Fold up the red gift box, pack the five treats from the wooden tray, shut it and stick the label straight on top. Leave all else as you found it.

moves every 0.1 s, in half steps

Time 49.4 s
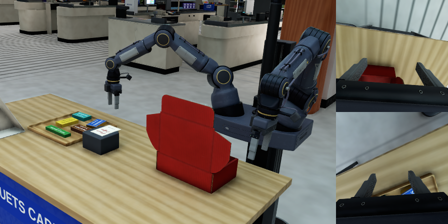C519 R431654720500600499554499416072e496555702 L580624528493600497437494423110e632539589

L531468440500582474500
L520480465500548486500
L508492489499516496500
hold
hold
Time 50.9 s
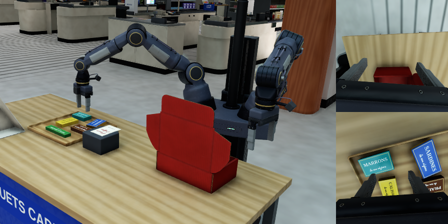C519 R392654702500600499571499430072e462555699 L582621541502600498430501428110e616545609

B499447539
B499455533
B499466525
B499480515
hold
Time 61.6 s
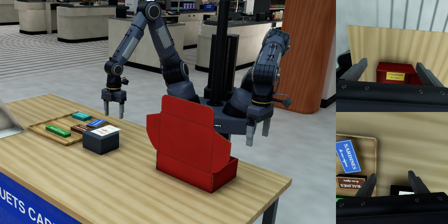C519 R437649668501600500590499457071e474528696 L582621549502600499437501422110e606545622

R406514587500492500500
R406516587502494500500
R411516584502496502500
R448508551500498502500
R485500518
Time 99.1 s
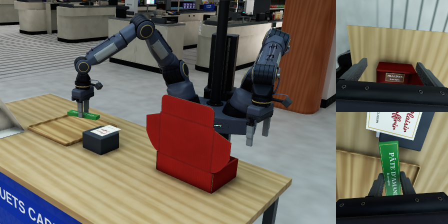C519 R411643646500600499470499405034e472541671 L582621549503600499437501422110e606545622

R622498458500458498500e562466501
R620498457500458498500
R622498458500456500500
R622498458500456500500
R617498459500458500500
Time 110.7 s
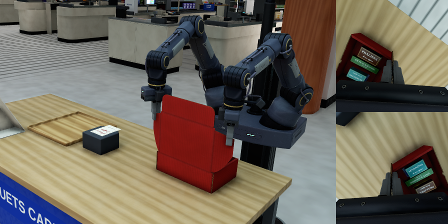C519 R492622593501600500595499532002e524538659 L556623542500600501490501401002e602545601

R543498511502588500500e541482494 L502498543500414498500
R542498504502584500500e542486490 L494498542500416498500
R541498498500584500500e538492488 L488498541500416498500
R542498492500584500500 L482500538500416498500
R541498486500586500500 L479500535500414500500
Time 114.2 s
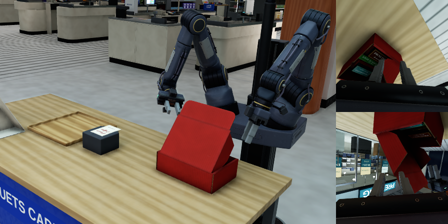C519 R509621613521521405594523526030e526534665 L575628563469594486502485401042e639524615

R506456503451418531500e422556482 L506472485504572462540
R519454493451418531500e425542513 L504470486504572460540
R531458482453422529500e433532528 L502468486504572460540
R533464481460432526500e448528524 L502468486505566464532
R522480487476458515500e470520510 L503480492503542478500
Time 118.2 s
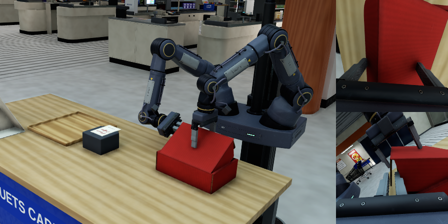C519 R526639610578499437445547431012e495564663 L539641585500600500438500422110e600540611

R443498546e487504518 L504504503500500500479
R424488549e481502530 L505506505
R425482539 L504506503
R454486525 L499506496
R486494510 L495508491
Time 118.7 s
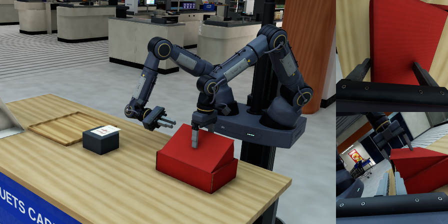C519 R510637620578500437445547431012e491565669 L538642584499600499438498422091e599540611

L499506496
hold
R502498498 L502506498
hold
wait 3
R479490517502506500518 L502510500
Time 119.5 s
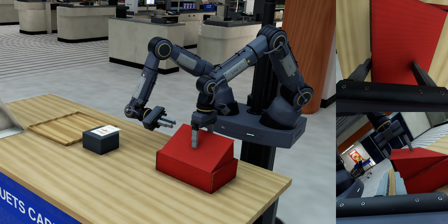C519 R510637620578499437445547431012e491565669 L538642584499600499438498422090e599541611

R454484534504516499500 L502514500
R444486538505526497500 L504518503
R444492534507536495500 L505520505505502497520
R447500530509546493500 L510516512
R449506529511552494500 L516514517
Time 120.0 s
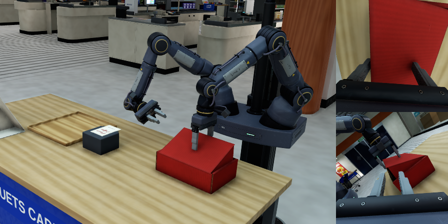C519 R496635629558501418430553452030e489561680 L538645585499600499437498422091e598541611

R447510528511556494500 L514510514
R447512530511556492500e502486529
R445514530511556492500e503486523 L505512505502500498500
R445512532511556494500 L507522505
R446512534511556494500 L507526505
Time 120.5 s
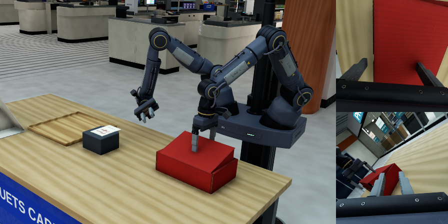C519 R482638636513508401421561494030e489556689 L540647587499600499438499422110e598541611

R446514538511558492500 L505526505
R446514538511556492500 L506524503
R446514538513556494500 L504522501
R447514541511552494500 L504514501
R447514545509546493500 L502498500
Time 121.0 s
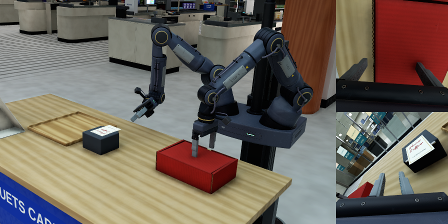C519 R465643648459520411437564544030e491553693 L540652587499600499437499422110e596543610

R444514546509540495500 L499462496
R449512543507532497500 L493422491
R472506526502518498500 L486404484
R490502511 L478402474
L473406468
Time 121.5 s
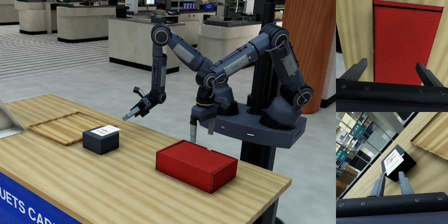C519 R454646657440526424452564560030e491553694 L536634584500600500437500422110e601539611

L473416468
L483450481
L497484495
hold
hold
hold
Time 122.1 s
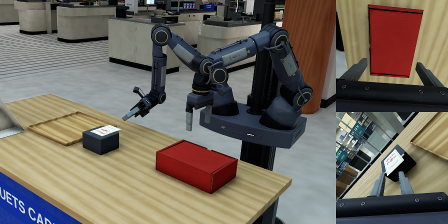C519 R454646656440526424452564560030e491553694 L532622579500600500437500422110e600540611

hold
R494506489476508474500
R484516475451516446500
R478520472445518437500
R476518470444518439500 L502498500
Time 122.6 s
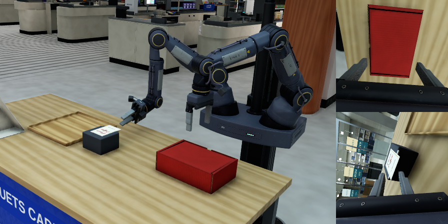C519 R450649651441522423487592536030e488557696 L532622579500600500437500422110e600540611

R475516466453514448500
R471514461464510460500
R473510464481506479500
R478504468495504493470
R489500480
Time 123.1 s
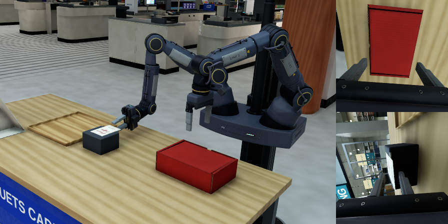C519 R442652642440519422512598515030e485563695 L532622579500600500437500422110e600540611

hold
hold
hold
hold
hold
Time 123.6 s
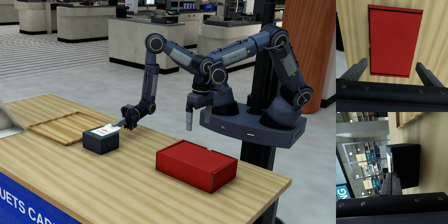C519 R442652641440519422512598515000e485563695 L532622579500600500437500422110e600540611

hold
hold
hold
R502450498
R503398494
R520376489
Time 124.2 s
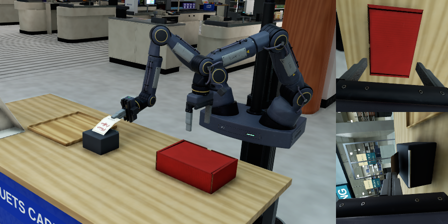C519 R442638640440519423512598515000e490554696 L532622579500600500437500422110e600540611

R535380481
R545388472
R551390469
R555392470502500498500
R560396467
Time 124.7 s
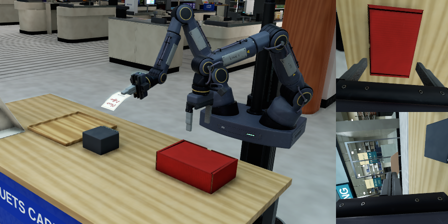C519 R455608633440521423513598516000e515530705 L532622579500600500437500422110e600540611

R573418458502500498500
R586446450
R600472442
R607492437502500498500
R609498437
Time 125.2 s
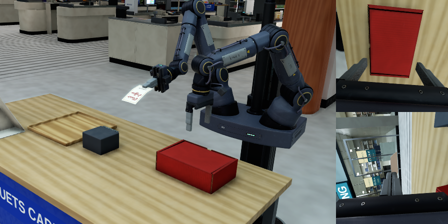C519 R477599619440523423514597518000e528523710 L532622579500600500437500422110e600540611

R608498439502500498500
R606500441502500498500
R608502439502500498500
R604506439502500498500
R604514439502500498500
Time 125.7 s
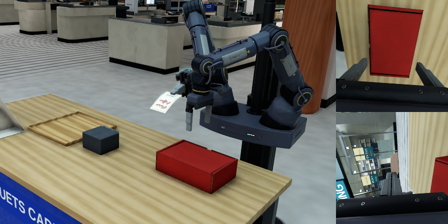C519 R509600600441526424516597520000e528524695 L532622579500600500437500422110e600540611

R591544449502502498500e500524383
R575576459
R564594463500500498500
R560600467
R557600468
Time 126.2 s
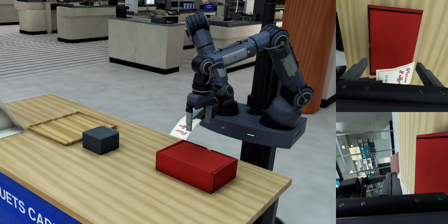C519 R526619590440527425517596521000e530536659 L532622579500600500437500422110e600540611

R555596472
R533558485e518554436
Re501522478
R502500502
hold
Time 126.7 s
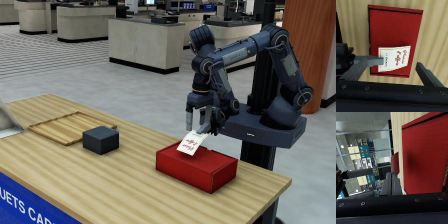C519 R534633586440527425517596521000e535548642 L532622579500600500437500422110e600540611

R502502500
R502512502
R501526506502502500500
R505534509
R507536509
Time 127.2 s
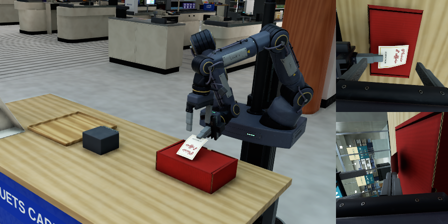C519 R534639587440528425517596522000e536552639 L532622579500600500437500422110e600540611

R509536509
R510536512
R510534512e504538476
R507530509
R503518507
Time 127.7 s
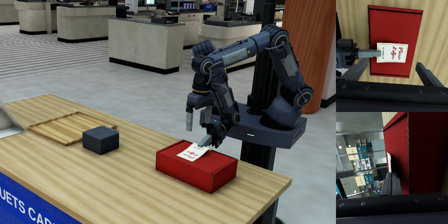C519 R536648589440528425517596522000e538561632 L532622579500600500437500422110e600540611

hold
hold
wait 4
R501500504
hold
hold
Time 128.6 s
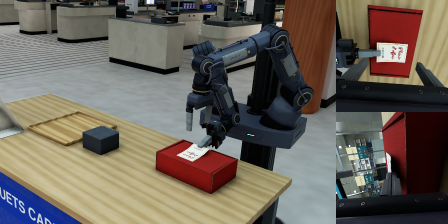C519 R536649589440528425517596522000e538562631 L532622579500600500437500422110e600540611

hold
L489524494500500500460
L476548484500500500460
R500498502 L468558481500500500460
L472554482
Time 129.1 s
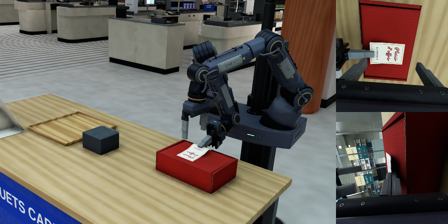C519 R536649589440528425517596522000e538562631 L528631576500600500437500422110e595546608

L476558486e463544488
L481562489500502500460e467542491
L489564494500502500460
L495562495500500502460
L498542500500500502460
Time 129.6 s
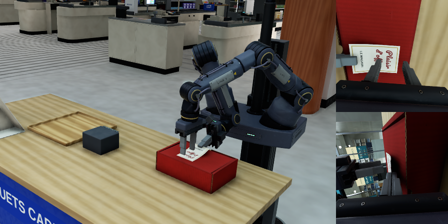C519 R536649589440528425517596522000e538562631 L523648573500600500437501423040e587557605

L502526502500500500460
L502516502
R500500502498500500512 L502514500
L500512500
hold
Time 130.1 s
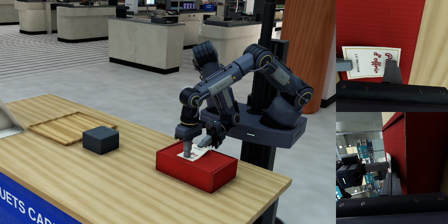C519 R536649590440527425517596521000e538562631 L523652573500600500437501423000e586559605

hold
hold
hold
R503498505
R517492523
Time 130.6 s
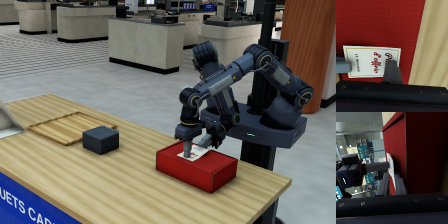C519 R536649590440527425517596521012e538562631 L523652573500600500437501423000e586559605

R526484542502500500500 L502508502
R496470550507500495500 L510494512
R454460552512502490500e442432564 L521482523
R429454552514502490500e423418594 L529486537
R424458545514500490540e429420611 L532500543
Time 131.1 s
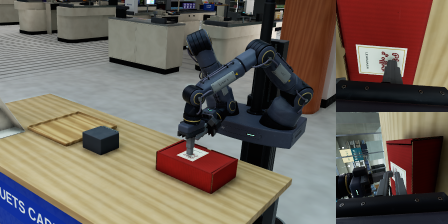C519 R530641602441536428523593528012e530549643 L527650578500600500437501423000e589553607

R418462534514500488540e437422624 L524510528
R413466525514500488540e448432630 L509512509
R412470517509500493540e465452614 L502512502
R409470513502500498540e475468597 L502510502
R409470511500500500540e483476584 L502510502500500500500
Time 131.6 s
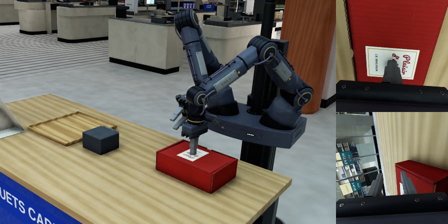C519 R507632609445547431530588536046e518533674 L530652581500600500437500423000e590551608

R414470509500500500540e489482573
R446480506500500500540
R483492504500500500535 L504508503
L509494509
L517480521
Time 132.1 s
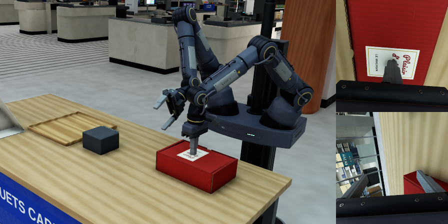C519 R494628610445547431530588537110e517531685 L530652581500600500437500423000e591550608

L529484535
L534502540
L522512526
L509514509
L504512503
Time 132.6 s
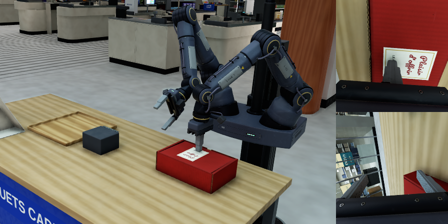C519 R494628610445547431530588537110e517531685 L535652588500600500437500423000e593546611

L502508500
L502510500
hold
hold
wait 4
R502498498
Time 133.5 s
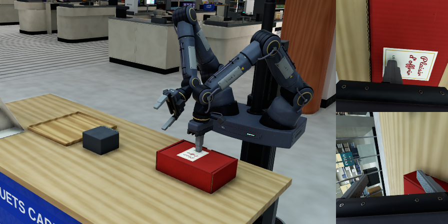C519 R495628610445547431530588537110e517531685 L535652588500600500437500423000e593546611

hold
hold
hold
L501460496500500500540
L498412488500500500540
L493386479500500502540
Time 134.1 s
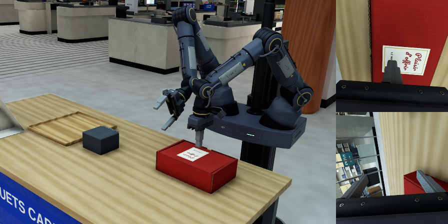C519 R494628610445547431530588537110e517531685 L535644587500600500437500423003e597543611

L492386471500500500540
L491388464500500500540
L491400466500500500540
L495436479500500500540
L499480494500500500540
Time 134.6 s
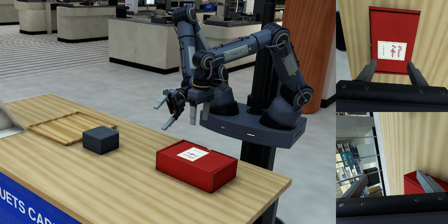C519 R495628610445547431530588537110e517531685 L532617579500600500437500423075e602539611

L500498500500500500535
hold
hold
hold
hold
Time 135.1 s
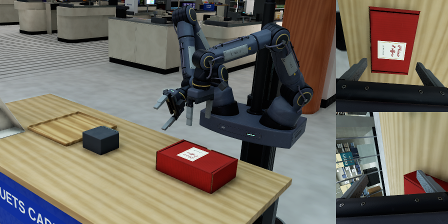C519 R495628610445547431530588537110e517531685 L532617579500600500437500423110e601539611

hold
hold
hold
hold
hold
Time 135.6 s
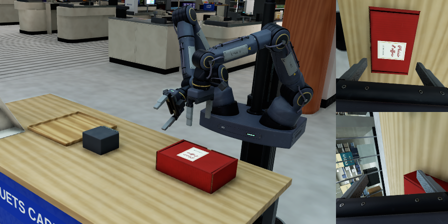C519 R495628610445547431530588537110e517531685 L532617579500600500437500423110e601539611

done
